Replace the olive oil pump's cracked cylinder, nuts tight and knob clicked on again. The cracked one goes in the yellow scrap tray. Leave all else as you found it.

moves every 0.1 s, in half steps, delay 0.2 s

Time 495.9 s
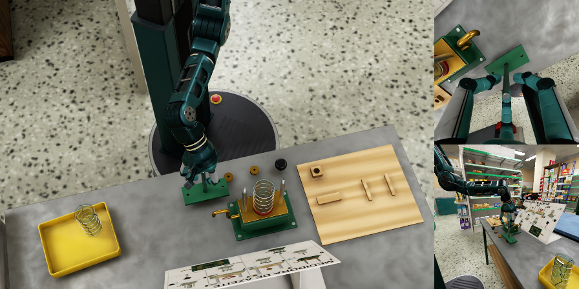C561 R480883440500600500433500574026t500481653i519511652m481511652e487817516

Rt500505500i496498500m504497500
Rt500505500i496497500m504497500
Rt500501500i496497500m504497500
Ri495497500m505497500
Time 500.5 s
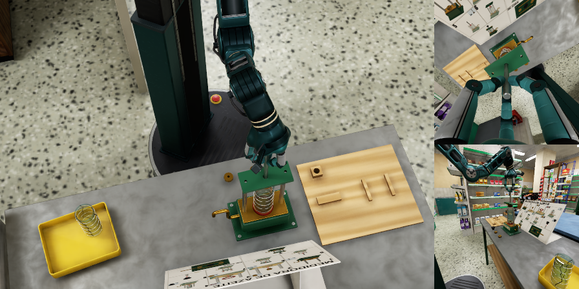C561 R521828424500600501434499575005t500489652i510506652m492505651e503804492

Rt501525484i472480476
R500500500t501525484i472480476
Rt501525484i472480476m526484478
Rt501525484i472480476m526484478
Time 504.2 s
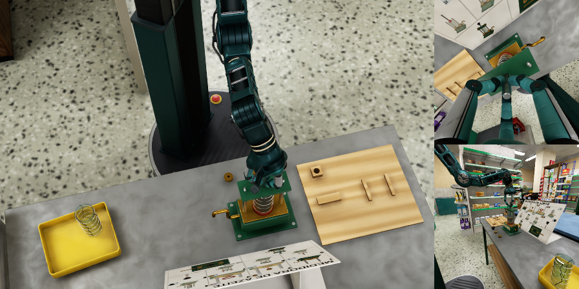C561 R521857424499600498435501576005t500489652i510506652m492505651e502811503

R500500500t500499500i501501500m499501500
Rt500499499i501501499m498501499
Rt500496499i504502499m495503499
Rt500488499i510506499m489506500
Rt500484500i514508500m486508501
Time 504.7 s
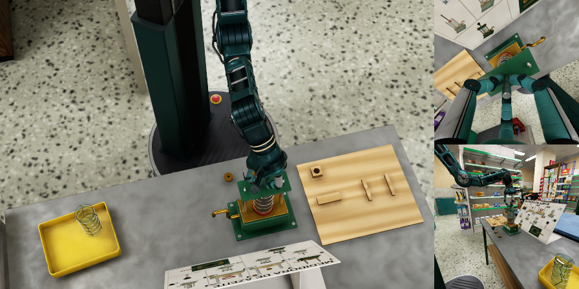C561 R521857424499600497435501576011t500486652i513507652m489506651e502812503

Ri511507501m487507501
Rt500493501
hold
hold
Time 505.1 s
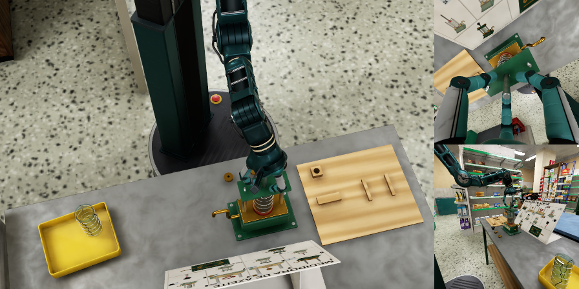C561 R521857424499600497435501576043t500470652i526515652m475515652e502812503

hold
hold
hold
R501500499
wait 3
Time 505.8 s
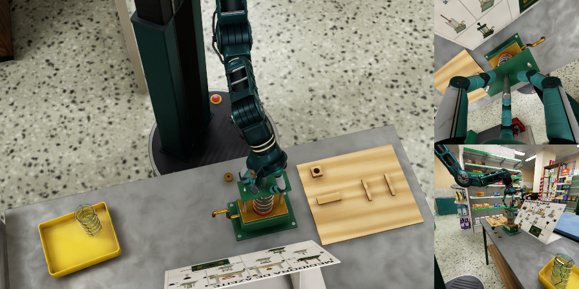C561 R521857424499600497435501576046t500469653i527515652m473516652e502811503

R500474500501502499500
R499446504501500499500
R496426519503496500500
R493428543506490500500
R490462573504484498500
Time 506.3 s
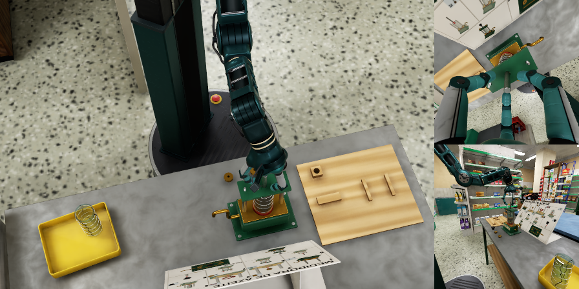C561 R521852424500600498435502576046t500469653i527515652m473516652e502811502

R487502597503480500500
R486532607501478501500
R487544602501480501500t500501500i499500500
R489566585503482500500
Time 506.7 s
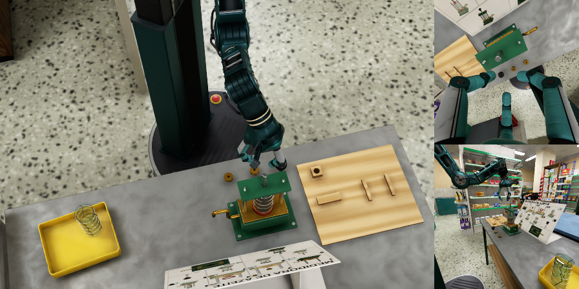C561 R519844437500600499428501569046t500469653i527515652m473516652e500815509

R491584565503486500500
R493598543m501499500
R495606526t500501500
R498610511t500504499i496498499m503498499
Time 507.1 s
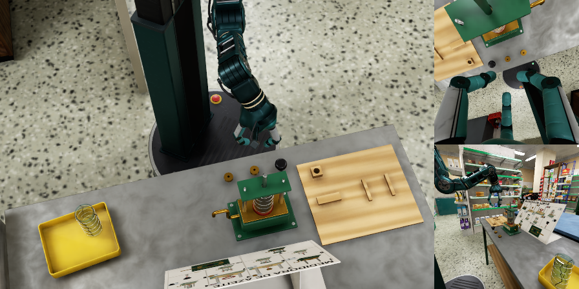C561 R516859457500600500419500558045t500470653i526515652m473516652e498822531

R500610506t500501500i499500500m501499500
R501606501t500504499i495497499m504498499
R500602500499502499500t500499501i501501501m500500501
R501590499
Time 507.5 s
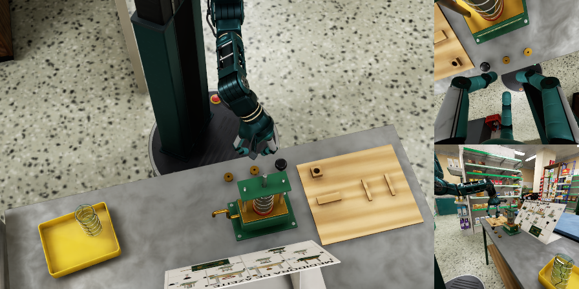C561 R516879459500600501419499558040t500472652i524514652m475514652e497823535

R500574500
R500554500t500499500
R500536500
R500518500
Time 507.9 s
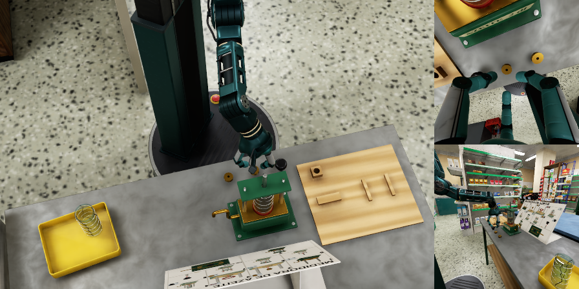C561 R516899459500600501419500559041t500471653i525514653m475514653e498822532

hold
R500500500
hold
R500502500
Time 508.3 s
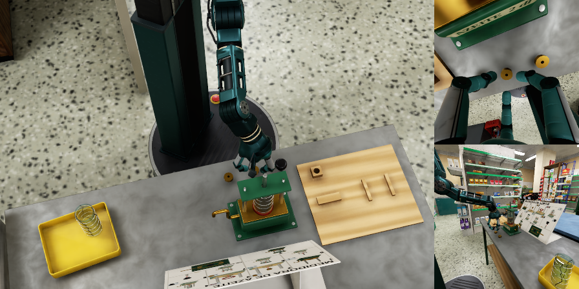C561 R516904459500600500419500559041t500471653i525514653m475514653e498822531

R500520500
R501538499
R501542499
R500534497
R499520499
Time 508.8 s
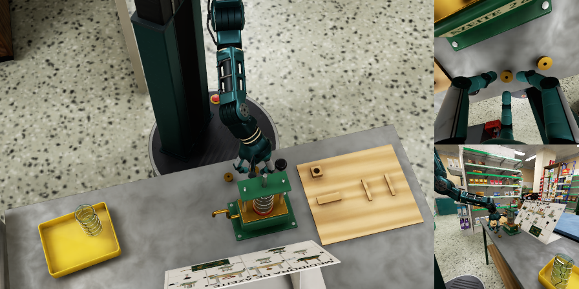C561 R516909459500600500419500559041t500471653i525514653m475514653e498821527

hold
hold
Rt500504500i497498500m503498500
Rt500506500i495497500m505497500
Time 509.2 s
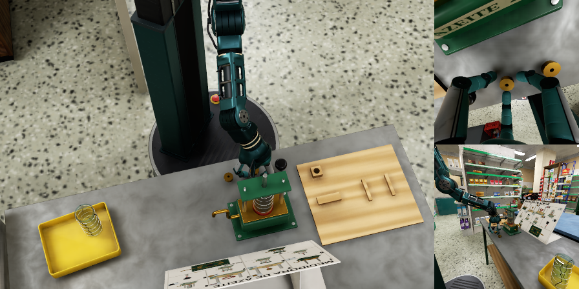C561 R516912458500600500419500559041t500471653i525514653m475514653e498821525

Rt500506500
Rt500506500i495497500m505497500
Rt500506500i495497500m505497500
Rt500506500i495497500m505497500
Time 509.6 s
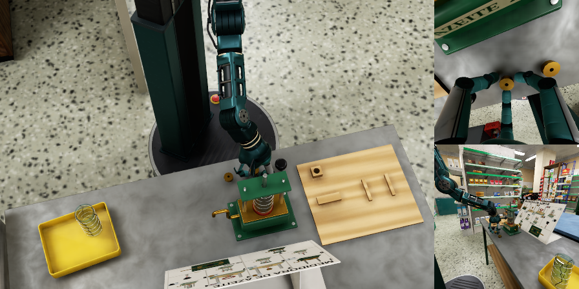C561 R516912458500600500419500559031t500477653i521512653m479512653e498821525

Rt500506500i495497500m505497500
Rt500504498i495497497m505497497
Rt500508495i489493493m511494493
Rt500513493i483490490m517490490
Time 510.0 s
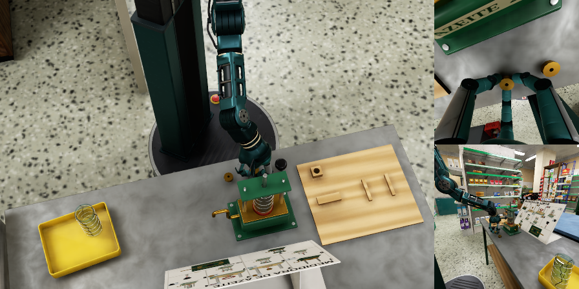C561 R516912458500600500419500559023t500481654i518510654m482510654e498821525

Rt500514493
hold
Rt500513494
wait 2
R500472500
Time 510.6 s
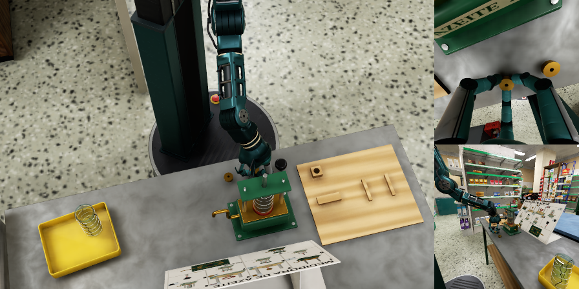C561 R516912459500600500419500559021t500482652i517510652m483510652e498821525

R500440500
R501410501
R501392501
R500384500
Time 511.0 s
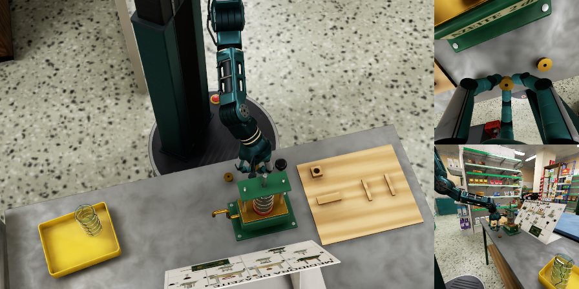C561 R516901458500600500419500559021t500482652i517510652m483510652e498822531

R500384500
R503384494501496501500
R507386490501488501500
R513392483501478501500
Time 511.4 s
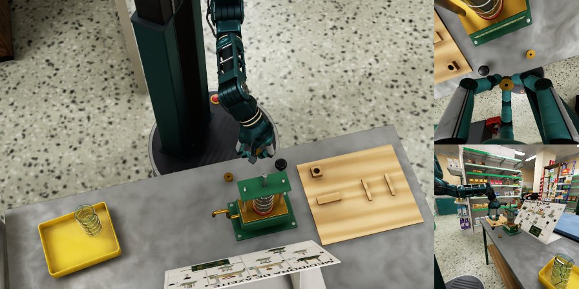C561 R516880458500600499419501559021t500482652i517510652m483510652e497823535

R519404474503468500500
R521428468503462500500
R524450465501458499500
R526468466500458500500
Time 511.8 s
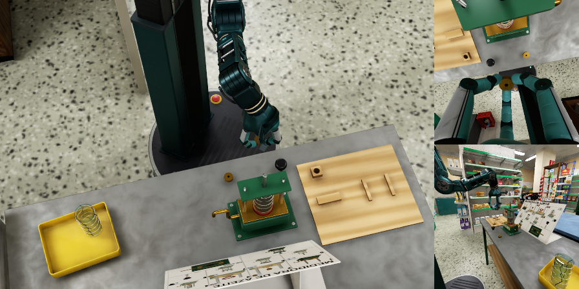C561 R519859455500600500410500544021t500482652i517510652m483510652e498821527

R524476468500460500500
R523486469501460499500
R521492468501460499500
R521496468500460500500
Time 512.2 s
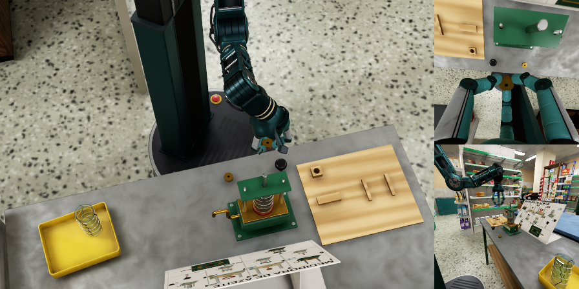C561 R524852448500600500401500516021t500482652i516510652m483510652e500817514

R521496468500460500500
R523496469500460500500
R524496468500462500500
R523496469500462500500
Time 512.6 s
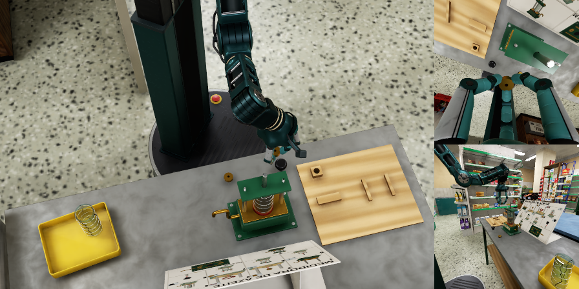C561 R529851440500600500402500483021t500482652i516510652m483510652e503810501

R520496470500460500500
R517500467499460499500
R511504464499460499500
R501510463500460500500
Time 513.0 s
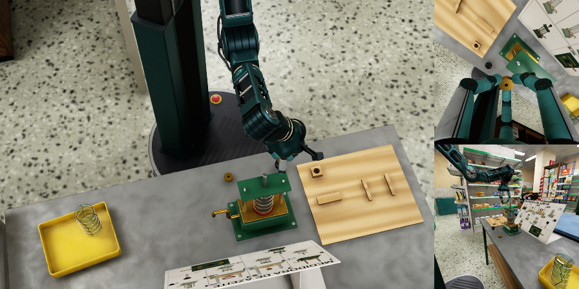C561 R533851434499600500409500458021t500482652i516510652m483510652e506804493

R496514466500460500500
R495520476500462500500
R497522489500466500500
R499514499500480500500
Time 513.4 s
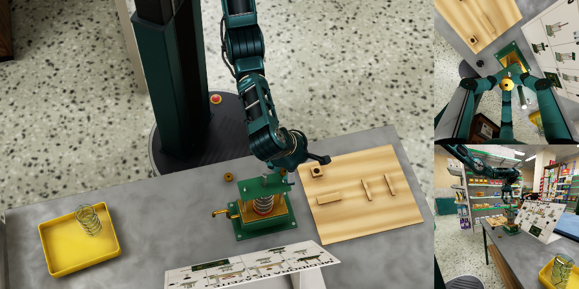C561 R533854427500600500427500432021t500482652i517510652m483510652e509790479

R500504503500492500500
Rm515490492
hold
R500500500m515490492
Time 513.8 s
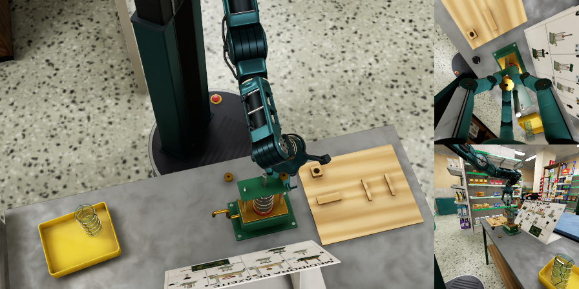C561 R533856427500600500434500425021t500482652i517510652m483510652e510786477

R501504499m515490492
R503508497i485490492m515490492
R503510497i485490492m515490492
R501512499i485490492m515490492
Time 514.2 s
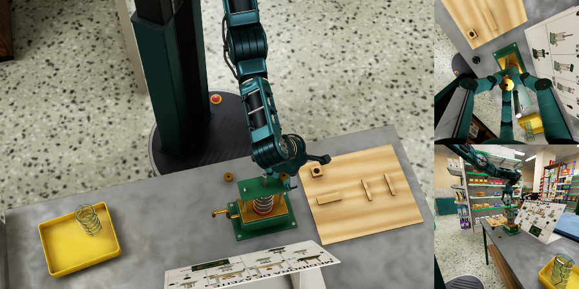C561 R533857426500600500434500425021t500482652i517510652m483510652e510786477

R501512499i485490492m515490492
R500508500i485490492m515490492
R500504500i485490492m515490492
Ri485490492m515490492
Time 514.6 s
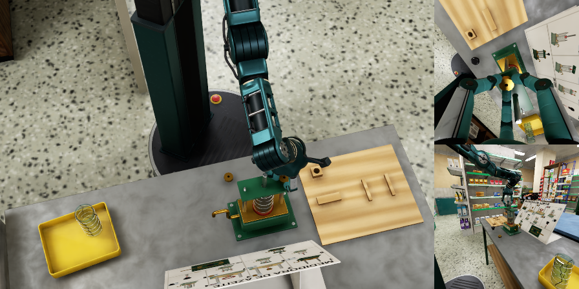C561 R533859426500600500434500425021t500482652i516509652m483510652e510783475

Ri485490492m515490492
Ri485490492m515489492
R501500499500514500500i485491492m514490492
R501500499500550500500i486491492m514490492
R501500499499582499500m514490492
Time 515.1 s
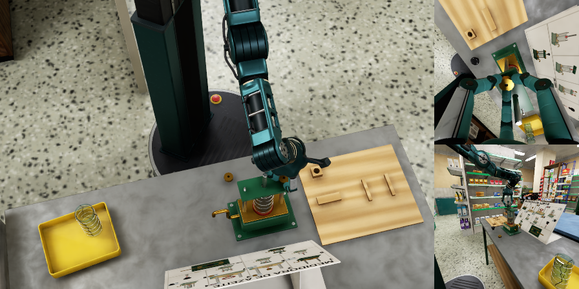C561 R533860426500600500433500426021t500482652i516509652m483510652e510784476

R500500500497602500500m514490492
R501500501499610501500t500512494i487491493m514490492
R503500500500614500500i487491493m514490492
R503500500499610499500t500510495i489493494m511492494
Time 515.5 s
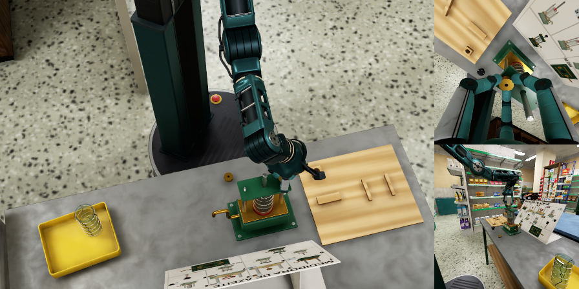C561 R533860426499600500406499467021t500482652i516509652m483510652e507797485

R501502501499572499500t500504499i496497498m504497498
R501504501499522499500t500499500i500500499m500500499
R500504500500462500500t500498500i501500500m499500500
R500504500501416501500t500498500i501500500m499501500
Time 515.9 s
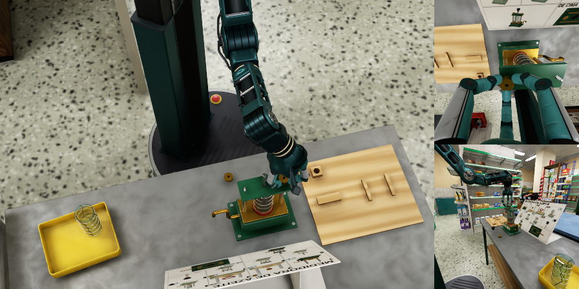C561 R533860426500600500408500538023t500481652i517510652m483510652e505807498

R500502500501392501500t500498500i501501500m498501500
R500500500500386500500t500498500m498501500
R500498500501394499500
R500498500501406499500
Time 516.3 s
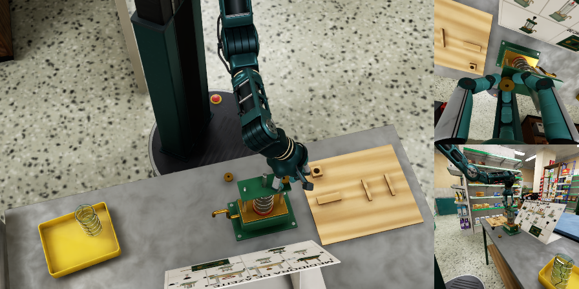C561 R533860426499600500400499490027t500479652i519511652m481511652e506801490

R501498501500424500500t500504500i496498500m503498500
R501498501500458500500m504498500
hold
Rt500503499i496498498m505497498
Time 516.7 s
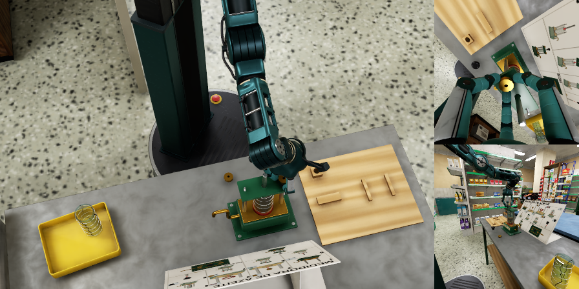C561 R533860426500600499429499429028t500478652i519511653m480512652e509786477

R500500500500510500500t500507496i492495495m510494495
R500500500500540500500t500509495i489494493m513493493
R500500500500568500500
R500498500500590500500t500509496
